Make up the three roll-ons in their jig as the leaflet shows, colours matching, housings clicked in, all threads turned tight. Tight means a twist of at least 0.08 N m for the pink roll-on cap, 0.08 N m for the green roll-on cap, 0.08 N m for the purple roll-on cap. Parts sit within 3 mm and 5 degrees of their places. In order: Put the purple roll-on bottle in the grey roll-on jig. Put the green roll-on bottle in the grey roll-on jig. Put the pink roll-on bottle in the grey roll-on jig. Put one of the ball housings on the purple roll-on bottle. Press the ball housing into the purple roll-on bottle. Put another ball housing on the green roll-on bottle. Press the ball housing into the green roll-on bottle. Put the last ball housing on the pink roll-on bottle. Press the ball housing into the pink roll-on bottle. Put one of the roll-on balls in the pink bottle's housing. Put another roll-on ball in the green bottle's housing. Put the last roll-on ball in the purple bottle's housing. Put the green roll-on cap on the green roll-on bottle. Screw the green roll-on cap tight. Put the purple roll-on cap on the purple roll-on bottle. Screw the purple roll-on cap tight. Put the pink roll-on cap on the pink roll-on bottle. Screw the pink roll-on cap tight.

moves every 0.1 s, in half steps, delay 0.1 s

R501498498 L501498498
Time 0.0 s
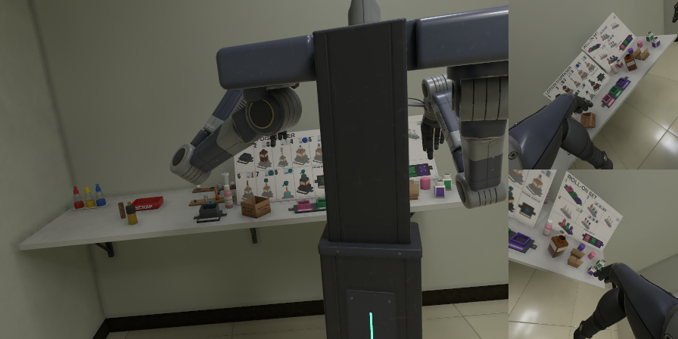C514 R629576550500600500533500595096t515488623i521606624m504606625r487607622l472604602e627583475 L512552545500600500467500406096t515512623i521394624m504394625r487393622l472396602e450556506

hold
L497502496
L493506496497498501500
R500500496 L490510497
L486514497496496500500
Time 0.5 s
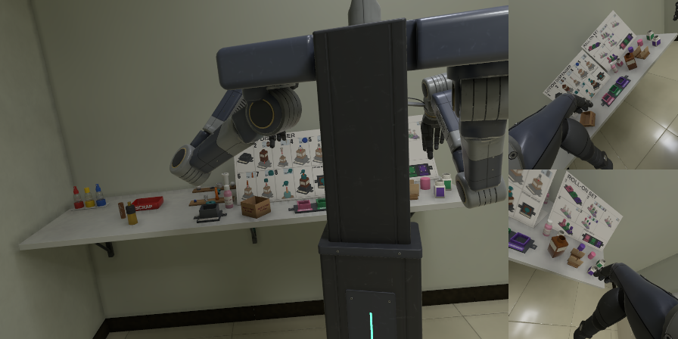C514 R629576550500600500533500595096t515488623i521606624m504606625r487607622l472604602e627583475 L511553545500600498468499405096t515512623i521394624m504394625r487393622l472396602e449556505

L481518497493494501500e490506476
L477522496493494501500e489506471
L473526494493494501500e492512466
L470530492490494501500e492516461
L468534492488492500500e494516458
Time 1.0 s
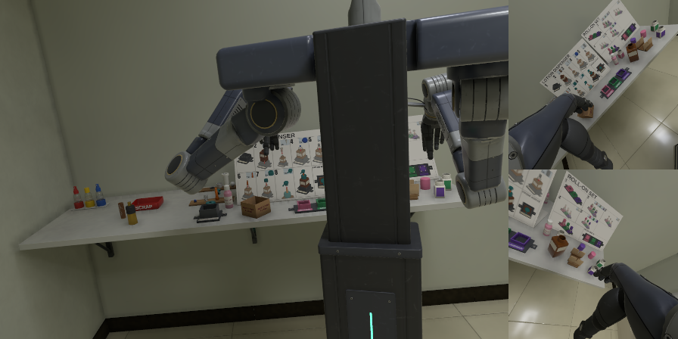C514 R629576550500600500533500595096t515488623i521606624m504606625r487607622l472604602e627584475 L504559544500600492473492404096t515512623i521394624m504394625r487393622l472396602e447559498

L466538488488492498500e495518451
L463542484488492498500e495520447
L462546481488490498500e500522443
L463548480486490497500e503522440
L463552475485490494500e509524439
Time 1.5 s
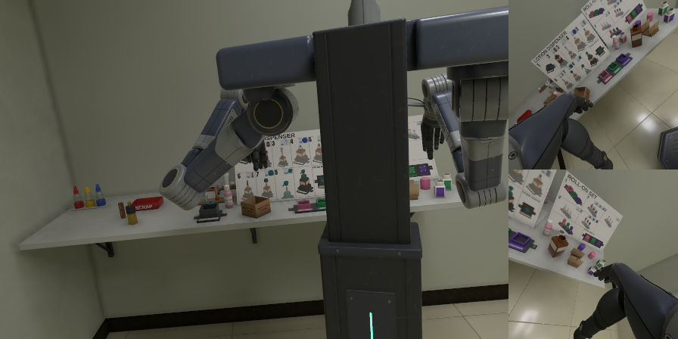C514 R629576550500600500533500595096t515488623i521606624m504606625r487607622l472604602e627584475 L494571540503598479481480404096t515512623i521394624m504394625r487393622l472396602e446565483

L465554472486490492500e513526434
L467556468486490492500e519526433
L471558466487490491500e526526432
L477560462488490489500e532528433
L485558462489490487500e538528436
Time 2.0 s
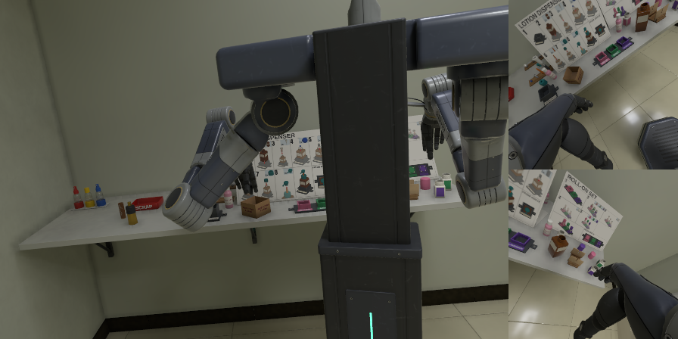C514 R629576550500600500533500595096t515488623i521606624m504606625r487607622l472604602e627583475 L486587532514593467488468406096t515512623i521394624m504394625r487393622l472396602e451572464

L491558463492490486500e545528440
L495558463493490484500e553528442
L501558464495492484500
L509554471498492483500
L515550476501492482500
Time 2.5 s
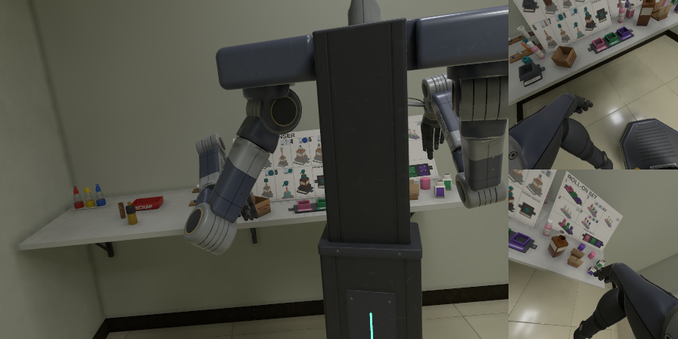C514 R629576550500600500533500595096t515488623i521606624m504606625r487607622l472604602e627583475 L485604522532587463491464407096t515512623i521394624m504394625r487393622l472396602e465580448

L519548483502492483500e571528471
L524544490507492483500e577530481
L528538499510494485500e575526489
L527532508512494486500e572524499
L525528516514494487500e571522507
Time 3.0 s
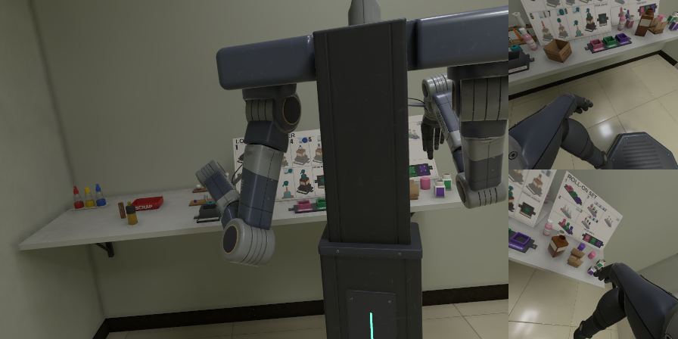C514 R629576550500600500533500595096t515488623i521606624m504606625r487607622l472604602e627583475 L492616520548583470492471405096t515512623i521394624m504394625r487393622l472396602e485587440

L523522524516494488500e568522517
L524516531518496492500e563520526
L521510537519498495500e558520532
L516504541519500495500e550518541
L514498544518502496500e543514547
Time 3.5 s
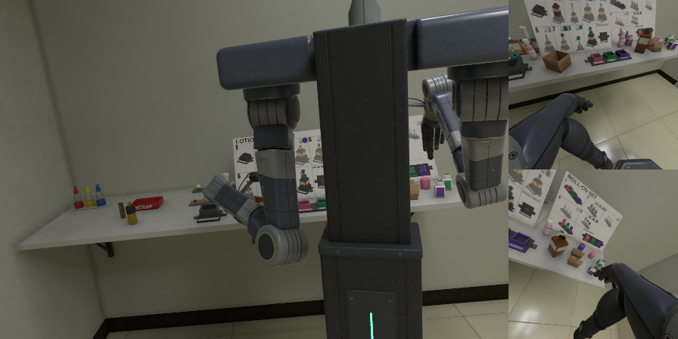C514 R629577550500600500533500595096t515488623i521606624m504606625r487607622l472604602e627583475 L499621530556582486493487401096t515512623i521394624m504394625r487393622l472396602e503593446

L510494544517504498500e532512550
L503490545518506501500e524512552
L494486544518506505500e516510554
L485484544517506507500e507508554
L478482545516506509500
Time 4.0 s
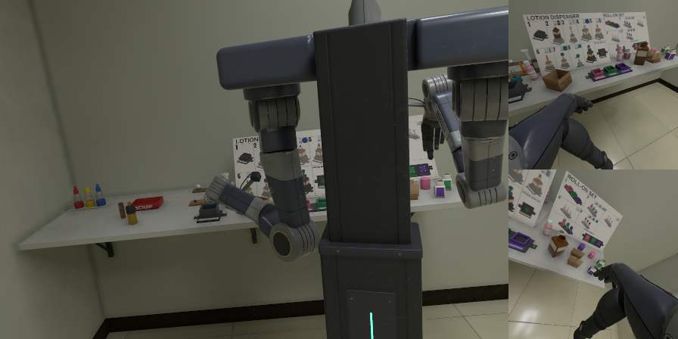C514 R629576550500600500533500595096t515488623i521606624m504606625r487607622l472604602e627583475 L499619543554584497488504401096t515512623i521394624m504394625r487393622l472396602e511597459

L471480541514508512500
L462480536515508515500e484502546
L456480530514506517500e478500540
L446480527510504519500e471498536
L445482520508506518500e467498534
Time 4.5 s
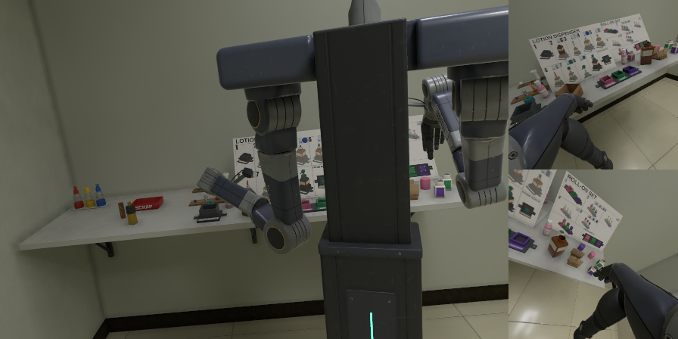C514 R629576550500600500533500595096t515488623i521606624m504606625r487607622l472604602e627583475 L489614554543590504480514403096t515512623i521394624m504394625r487393622l472396602e508598473

L442484514507506520500e467496527
L442486509505504521500e465496522
L443486505503504520500e464494516
L444488499503504520500e463494514
L444490494501504519500e464494507
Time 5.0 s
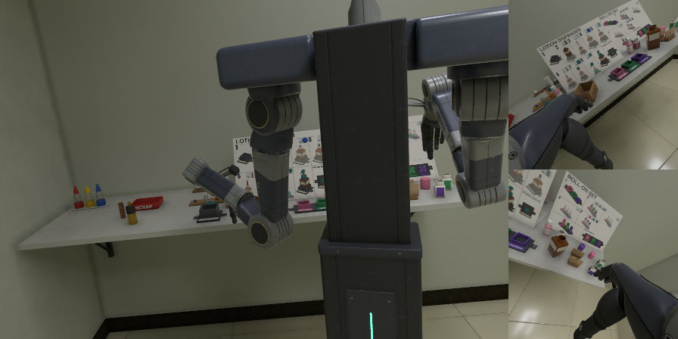C514 R629576550500600500533500595096t515488623i521606624m504606625r487607622l472604602e627583475 L472611558526596507473514405096t515512623i521394624m504394625r487393622l472396602e498596480

L446492491499504518500e465494506
L449492490498502517500e466492504
L452494487497502514500e470492501
L458494486497502514500e473492499
L463494484498502512500e477494496
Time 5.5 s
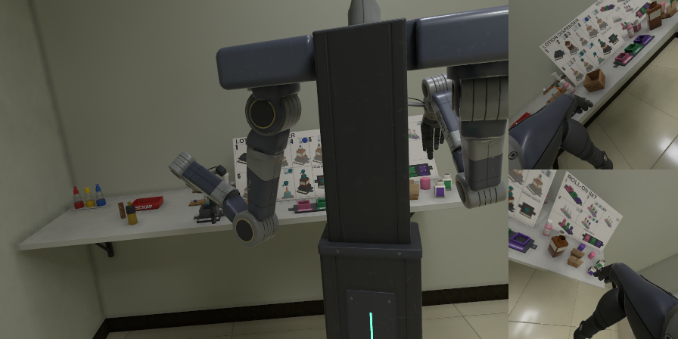C514 R629576550500600500533500595096t515488623i521606624m504606625r487607622l472604602e627583475 L457609555510599504469507405096t515512623i521394624m504394625r487393622l472396602e489594481

L468496484496502511500e477494496
L471498486495500509500e481496497
L476498486496500507500e486496497
L481496489499500506500e489496496
L489496491500500504500
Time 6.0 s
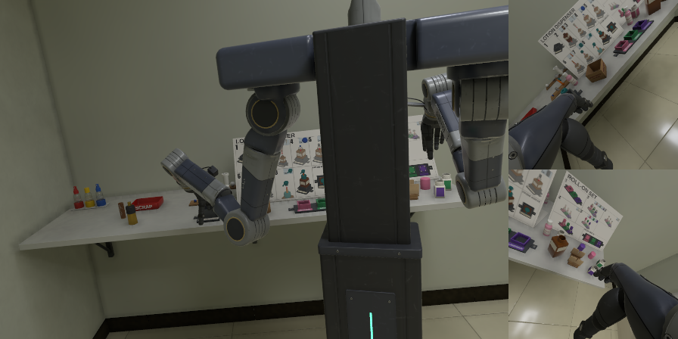C514 R629576550500600500533500595096t515488623i521606624m504606625r487607622l472604602e627583475 L448609551502600500467501406096t515512623i521394624m504394625r487393622l472396602e483593480

L494498494
hold
hold
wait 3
L503496495
hold
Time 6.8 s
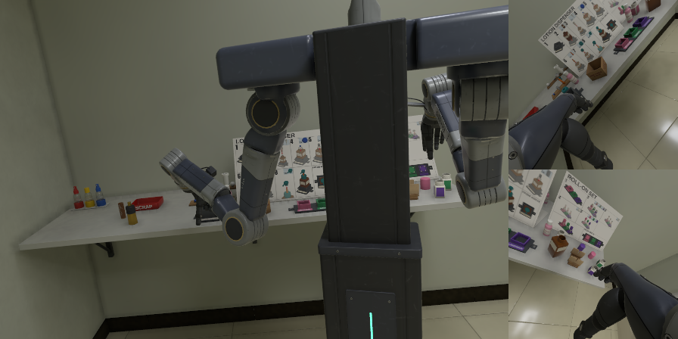C514 R629576550500600500533500595096t515488623i521606624m504606625r487607622l472604602e627583475 L447609551500600500467500406096t515512623i521394624m504394625r487393622l472396602e482593480

hold
hold
R501496498 L501496498
R501486498e500488500 L501486498e497488501
R501474498e500474500 L501472498e497472501
R502460497e500462500 L499458497e497462501
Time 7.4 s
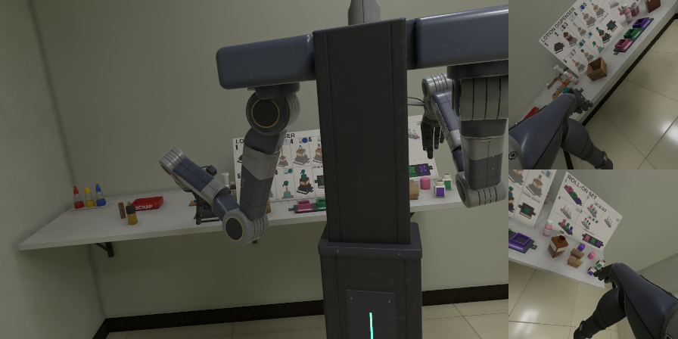C514 R629575550500600500533500595096t515488623i521606624m504606625r487607622l472604602e628582475 L447607551500600500467500406096t515512623i521394624m504394625r487393622l472396602e482592480

R500450496e502456505 L502450497e495458504
R499450497e502456505 L502450497e495458504
R501458498e501458503 L501456498e496458503
R502462497e501460498 L501460498e499458502
R502458497e500458500 L501458498e499458502
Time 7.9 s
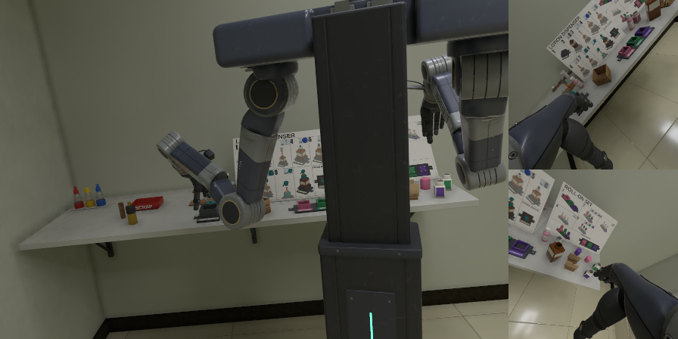C514 R629563550500600500533500595096t515488623i521606624m504606625r487607622l472604602e628571476 L447595551500600500467500406096t515512623i521394624m504394625r487393622l472396602e482581480

R502458497e500458500 L502460497e500458500
R501458498e500458500 L502460497e500458500
R501458498e500458500 L501458498e499458502
R501458498e500458500 L501456498e499458502
R502462497e499462497 L499460497e500458500
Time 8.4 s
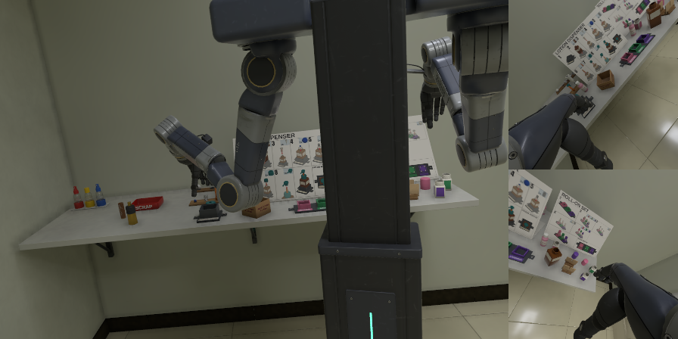C514 R629552550500600500533500595096t515488623i521606624m504606625r487607622l472604602e628559476 L447584551500600500467500406096t515512623i521394624m504394625r487393622l472396602e482569480

R502472497e498466492 L500470496e504462497
R502486497e497482494 L502486497e503478499
Re499496497
hold
R501496498 L501496498
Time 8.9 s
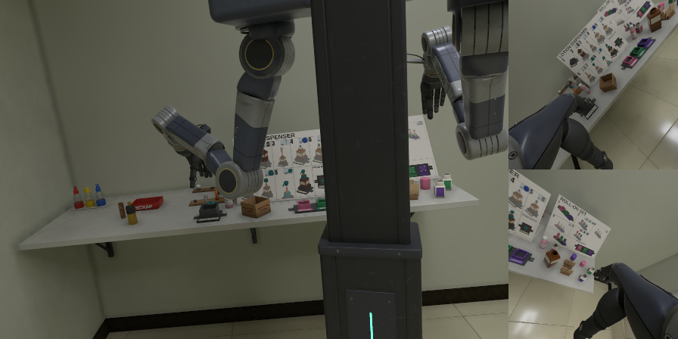C514 R629546550500600499533500595096t515488623i521606624m504606625r487607622l472604602e627553475 L447578550500600500467500405096t515512623i521394624m504394625r487393622l472396602e482562479

hold
hold
B502502499
B506507497
B511513494
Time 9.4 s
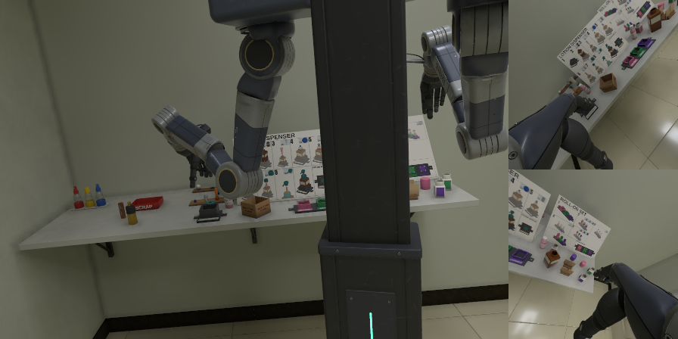C514 R629546550500600500533500594096t515488623i521606624m504606625r487607622l472604602e627553475 L447578551500600500467500406096t515512623i521394624m504394625r487393622l472396602e482562480

B516520492
B521526490
B526531487
B530535485
B533540483
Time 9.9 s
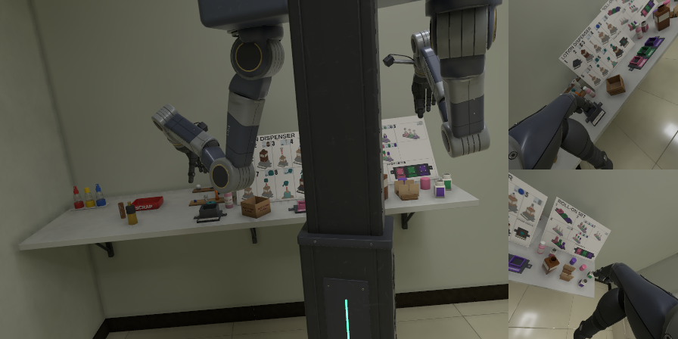C514 R625546560500600500536500593096t515488623i521606624m504606625r487607622l472604602e621553486 L443577567500600500464501407096t515512623i521394624m504394625r487393622l472396602e476562495

B536544481
B540547480
B542549479
B543551478
B544553478
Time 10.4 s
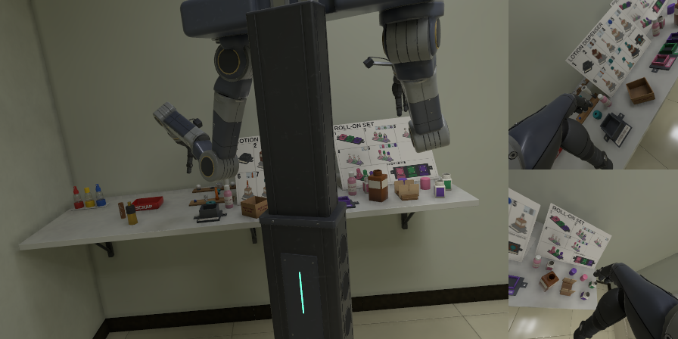C514 R618546583500600500543500590096t515488623i521606624m504606625r487607622l472604602e608553509 L437577603500600500457500410096t515512623i521394624m504394625r487393622l472396602e465562528

B545553478
B545553477
B544552478
B542550479
B540547480
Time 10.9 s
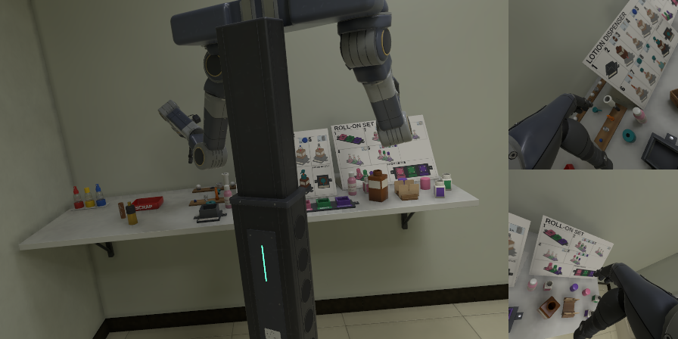C514 R612546610500600500550500586096t515488623i521606624m504606625r487607622l472604602e596553536 L433578646500600500450500414096t515512623i521394624m504394625r487393622l472396602e454562569

B538544481
B535541482
B531537484
B526532487
B522526489
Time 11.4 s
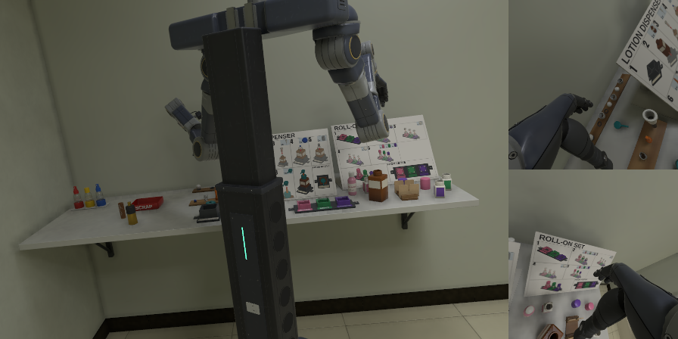C514 R609546632500600499556501583096t515488623i521606624m504606625r487607622l472604602e587553560 L433578681500600500444500417096t515512623i521394624m504394625r487393622l472396602e449562602

B517521491
B512515494
B507509496
hold
hold
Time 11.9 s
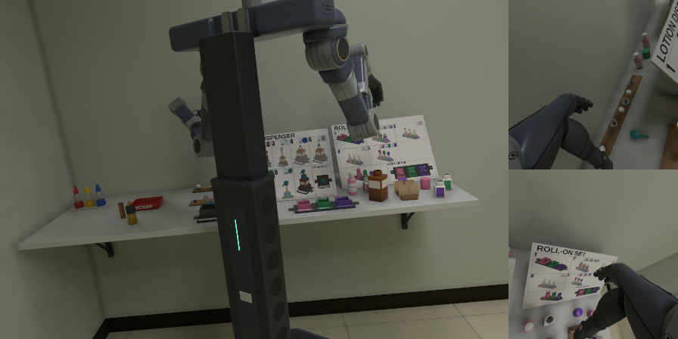C514 R608546642500600499559501581096t515488623i521606624m504606625r487607622l472604602e584553570 L434578696500600500441500419096t515512623i521394624m504394625r487393622l472396602e447562617

hold
hold
hold
hold
hold
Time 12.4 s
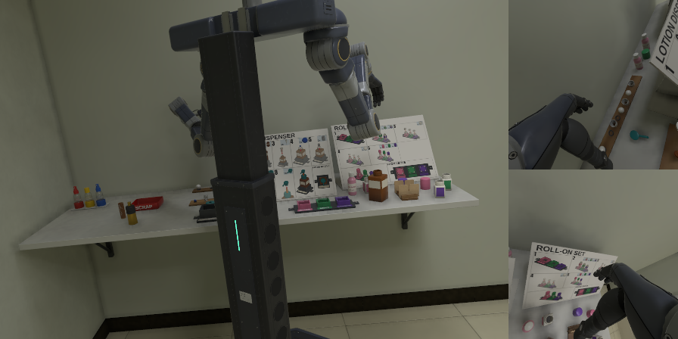C514 R608546641500600500559500581096t515488623i521606624m504606625r487607622l472604602e584553570 L434577695500600500441500419096t515512623i521394624m504394625r487393622l472396602e447562617

Ri501500500r500487501l500497502
R501498494i502500500m501500500r500460494l502476507
Ri502500500m502500500r502439468l506444494
Rm502500500r503450451l507440465
Rr502477458l504463454
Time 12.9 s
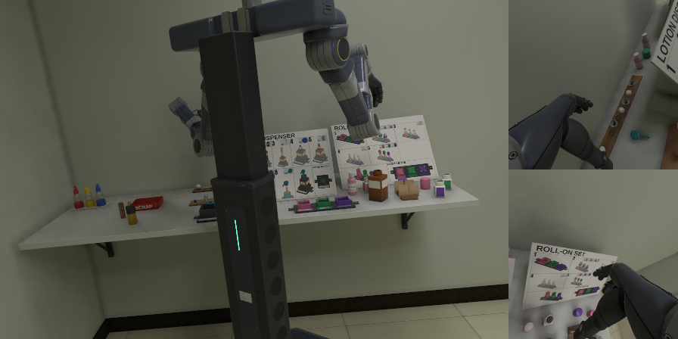C514 R608545642500600500559500581096t515488623i523605624m505606625r487563613l474575609e584553570 L434578695500600500441500419096t515512623i521394624m504394625r487393622l472396602e447562617

Rl501492468
Rr500500494l500501486
Rt500501501i500497501m500498500r500500494l501501494
R510510490500498500500t500510501i500487501m500490500
R525526480500496500500t500512501i500486501m500488500
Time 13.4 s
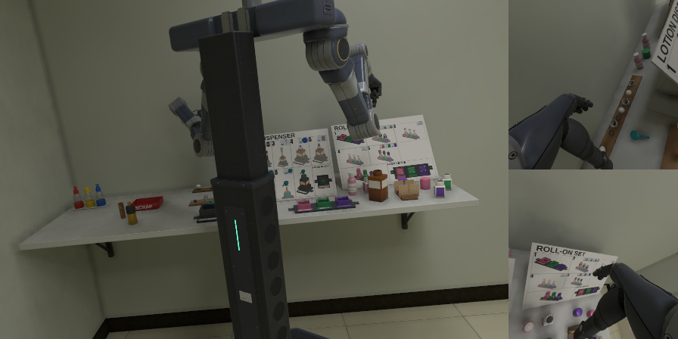C514 R608546642500600500559500581096t515488623i523605624m506606625r490540570l479539561e584553570 L434578695500600500441500419096t515512623i521394624m504394625r487393622l472396602e447562617

R543546467500494500500t500515501i501489500m500488500
R558562457500490500500t500513500i501490500m500488500
R566572452502490501500t500511500i500496500m500488500
R568576448502490501500t500506500i500496500m500495500
R568578446500488500500t500501500i500501500
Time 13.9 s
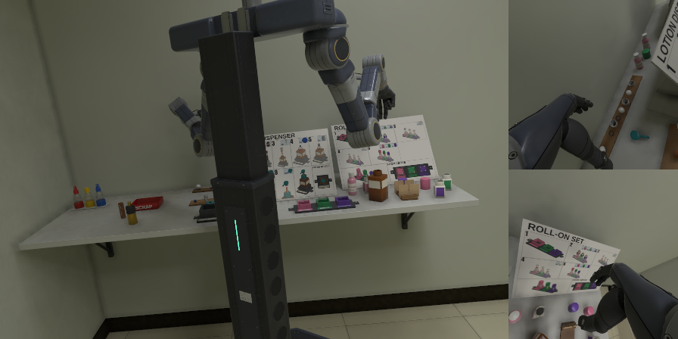C514 R620559633500600499553501585063t515508624i524586626m506586625r490540566l479539559e581559559 L434578695500600500441500419096t515512623i521394624m504394625r487393622l472396602e447562617

R568580446500488500500t500513499i499493500m500494499r500501498l500500499
R567580445500490500500t500501500i500497500m500497500r500501500l500500501
R565578445501490498500t501513499i500493500m500493499r500500499l500500499
R563578444501490498500t500495500i500501499m500501500r500500501l500500501
R563580444501490498500
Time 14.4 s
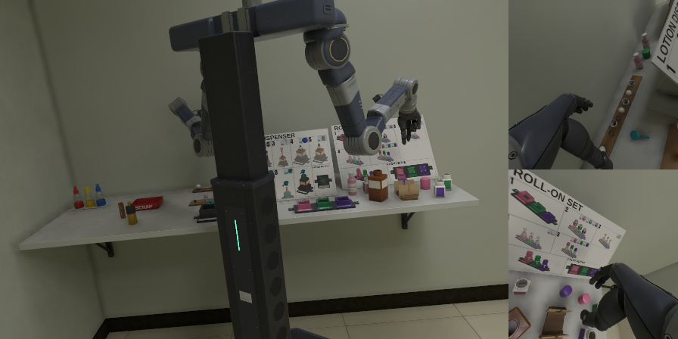C514 R639582619499600499544501590049t515517624i524581626m506580625r490540566l479539559e577562550 L434578695500600500441500419096t515512623i521394624m504394625r487393622l472396602e447562617

R562578445500492500500i500502500
R561574444500492500500
R552566451501492498500
R541556459501494498500
R530540466501496498500
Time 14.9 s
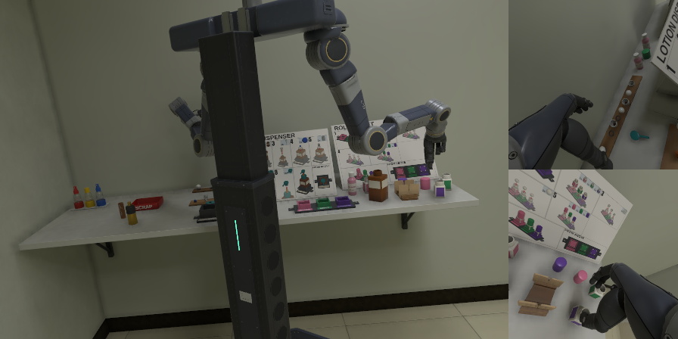C514 R656603605499600500536501593055t515512624i523582625m506582625r490540566l478539560e581561547 L434577695500600500441500419096t515512623i521394624m504394625r487393622l472396602e447562617

R520528477499496497500
R512516486499498497500
hold
hold
hold
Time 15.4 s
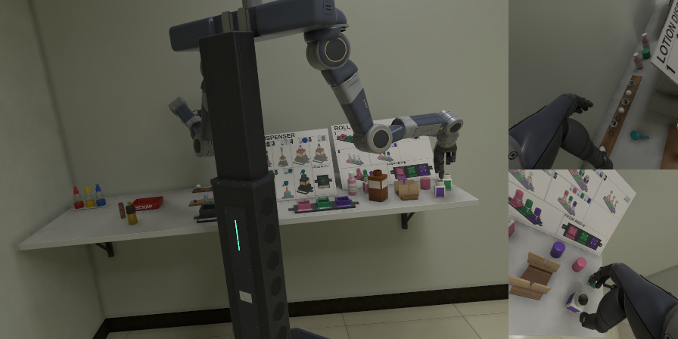C514 R661610600500600500534500594055t515512624i524582625m506582625r490540566l478539560e584560546 L434577695500600500441500419096t515512623i521394624m504394625r487393622l472396602e447562617

hold
hold
R497498496
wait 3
R499516502
R498534503
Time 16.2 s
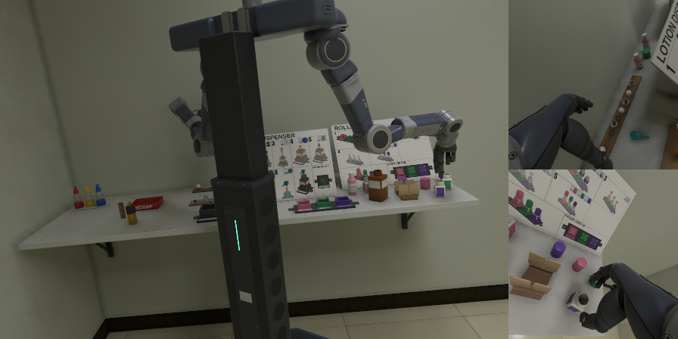C514 R661610599500600500534500594055t515512624i524582625m506582625r490540566l478539560e583560546 L434577695500600500441500419096t515512623i521394624m504394625r487393622l472396602e447562617

R499546502
R498548499t500505500i500496500m500496500
R498544499t500506500i500495500
R498534499i500495500m500496500
R499518497t500504500i500495500m500496500
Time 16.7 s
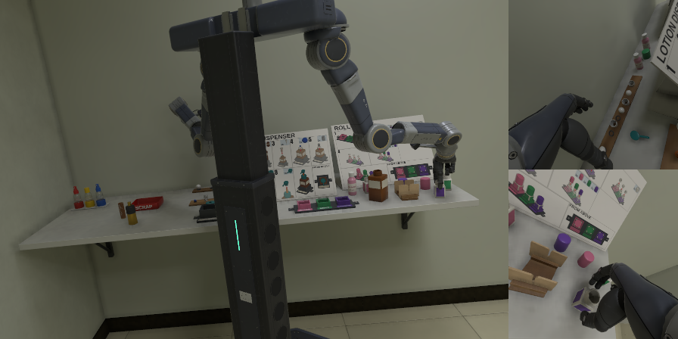C514 R661622600500600500534500594048t515515624i524579625m506579625r490540566l478539560e584560547 L434577695500600500441500419096t515512623i521394624m504394625r487393622l472396602e447562617

R499506497t500503500i500495500m500496500
Rt500503500i500495500m500496500
Rt500503500i500495500m500496500
Rt500503500i500495500m500496500
Rt500504500i500495500m500496500
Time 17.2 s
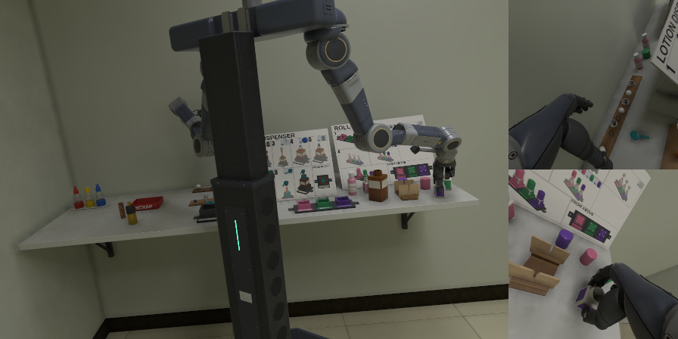C514 R660624600500600500534500594037t515520624i523571626m506573625r490540566l478539560e584559547 L434577695500600500441500419096t515512623i521394624m504394625r487393622l472396602e447562617

Rt500499500i500499500m500496500
Rm500496500
Rt500507499i500495499m500498500r500500499l501500499
Rt501517497i499492498m500496498r500500497l501500497
R500494500t501523495i499489497m500494497
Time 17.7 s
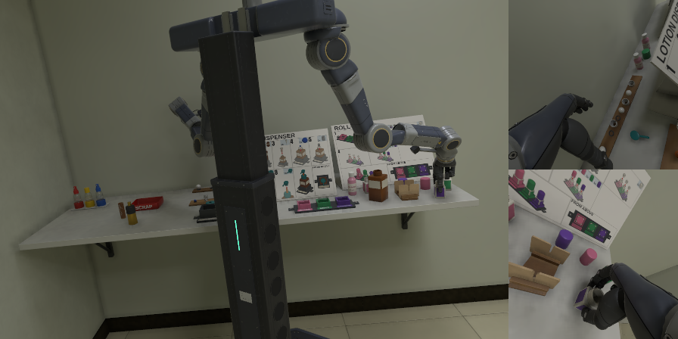C514 R660624600500600500534500594033t515521624i524568626m506569625r490540566l479539559e584559547 L434577695500600500441500419096t515512623i521394624m504394625r487393622l472396602e447562617

R499476502t502521495m500493497r500500497l501500497
R496456507502502501500i499488497m500491497r500500497l501500497
R489444524503506499500r500500497
R482440545502510497500r500500497l500500498
R469438565502516497500r500500497l500500498
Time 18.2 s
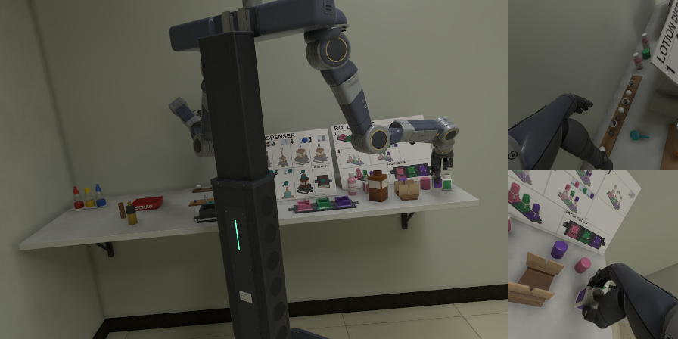C514 R660616603500600501536499593031t515522624i524568625m506569625r490540561l479539555e582560547 L434577695500600500441500419096t515512623i521394624m504394625r487393622l472396602e447562617

R452440574504520497500
R435446572501518498500t503521495r500501497l500501498
R419454563500516500500
R407460549499516502500
R397462537498514503500
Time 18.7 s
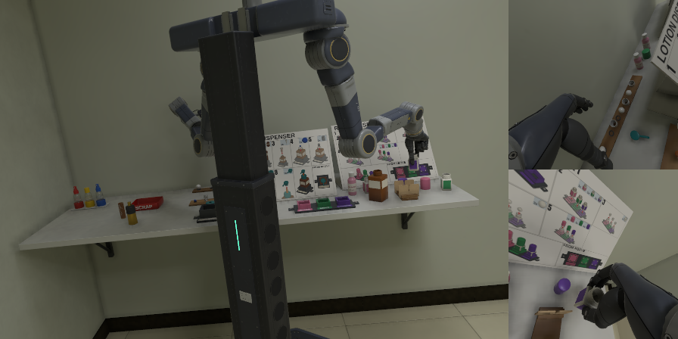C514 R642600623503600501551497586031t515522624i524568626m506569625r490541557l479540552e573563549 L434578695500600500441500419096t515512623i521394624m504394625r487393622l472396602e447562617

R391464527500510504500r500501499l500501499
R388466520501506503500
R387470510499504502500
R387474502500502500500r499502499l500501500
R387488490501498498500
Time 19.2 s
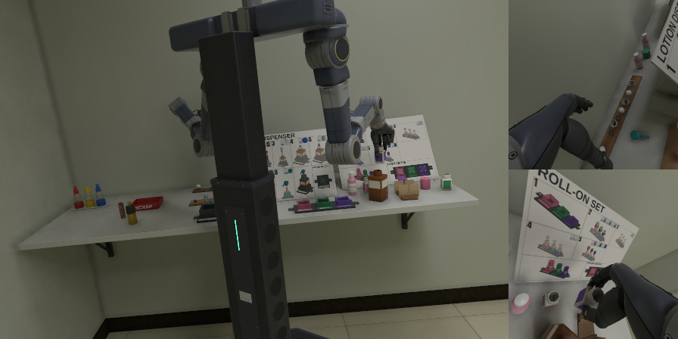C514 R612591629502600500558499582031t515522624i524568626m506569625r490542556l478541551e561566545 L434578695500600500441500419096t515512623i521394624m504394625r487393622l472396602e447562617

R385504480504492497500
R388522470505486496500
R395538462503480495500
R409554461499470497500
R426566461497462501500
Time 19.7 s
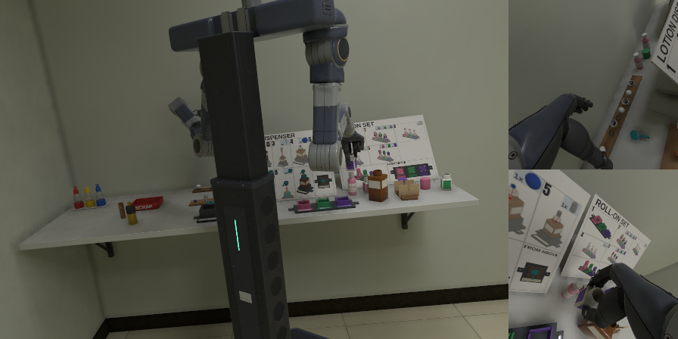C514 R582596622506600503547494588031t515522624i524568626m506569625r490543556l478542551e544565527 L434578695500600500441500419096t515512623i521394624m504394625r487393622l472396602e447562617

R449568460495458504500
R468562459494460506500e475486475
R483546461494466506500e483492486
R494530465496474507500
R497516476497484505500
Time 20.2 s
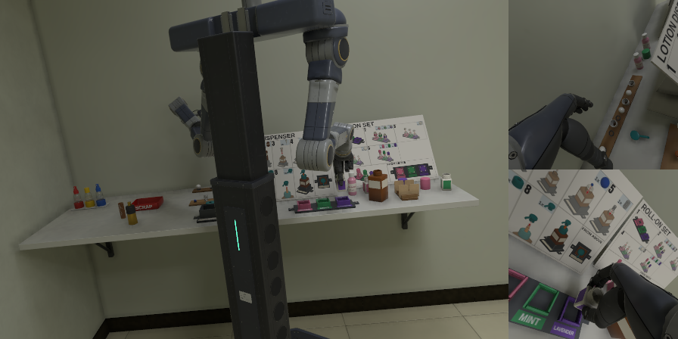C514 R571611611501600500513500599031t515522624i524568626m507569625r490543556l478542551e535561516 L434578695500600500441500419096t515512623i521394624m504394625r487393622l472396602e447562617

R498508483498490503500
R500504488
R500502491
R501502494500498500500
hold
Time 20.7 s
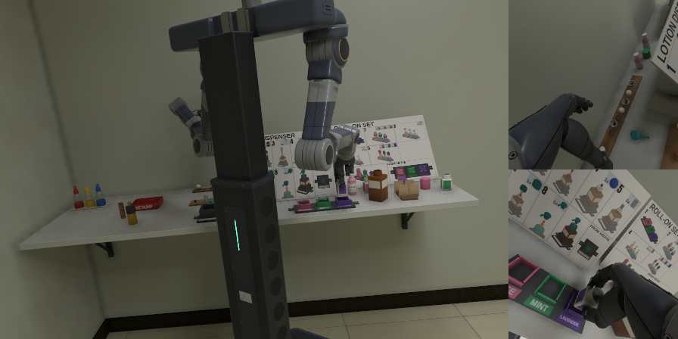C514 R570613608499600499507501600031t515522624i524568626m506569625r490543556l478542551e534560515 L434578695500600500441500419096t515512623i521394624m504394625r487393622l472396602e447562617

R501498498500500500500t504521495i498488497m499492498
hold
hold
hold
hold
